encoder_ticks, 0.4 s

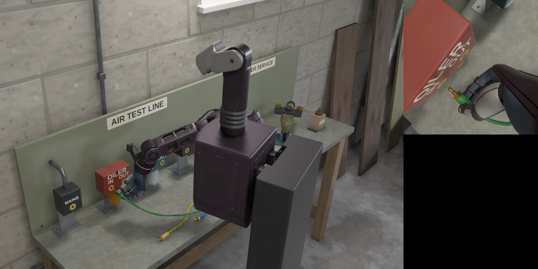R joints 56 49 -83 93 62 -48 156, 526 -138 133, 39 76 -51, 1 -56 -83, 11, tips 13 25 105, 18 49 106, 3 47 106, -10 42 102, -24 41 92. Torso joints 808. Base. Camera -324 861 1096, 41 -77 -48, -87 -48 3
2682,2600,1099,3109,2754,1504,3823,11,13,25,105,18,49,106,3,47,106,-10,42,102,-24,41,92,808,0,0,2048

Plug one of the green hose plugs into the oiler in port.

2688,2593,1102,3096,2758,1497,3819,0,14,42,100,17,39,103,3,40,103,-10,40,102,-24,41,92,808,0,0,2048
